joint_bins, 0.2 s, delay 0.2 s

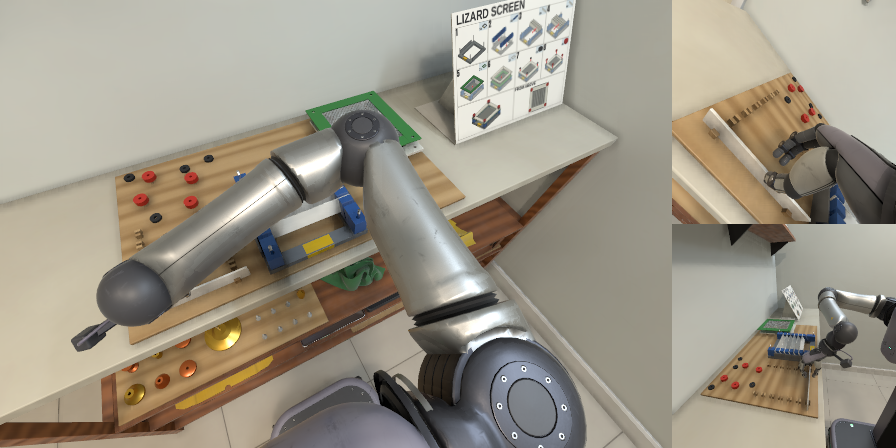R joints 101 11 81 115 -119 -89 107, 406 115 946, 0 0 -100, 100 0 0, 18, tips 12 24 104, 20 55 105, 5 55 105, -8 34 55. Torso joints 753. Base. Head -27 56. Camera 115 -33 1414, 51 -25 -83, -45 -89 0

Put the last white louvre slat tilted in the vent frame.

122 126 124 127 121 129 131 58 128 128 128 128 128 128 128 128 128 128 128 128 128 128 128 128 128 128
